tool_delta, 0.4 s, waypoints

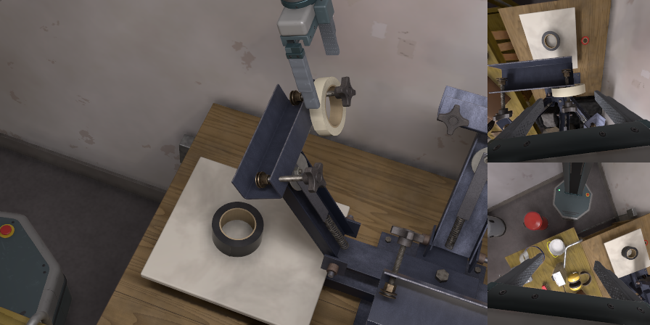R -421 898 498, 0 100 0, 79 0 61, 128. L 174 958 859, 32 94 -15, 32 4 95, 128. Camera 1556, 3 82 57, 100 -4 0

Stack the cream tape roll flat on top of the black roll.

R500500500500500500500 L501500579499500501500
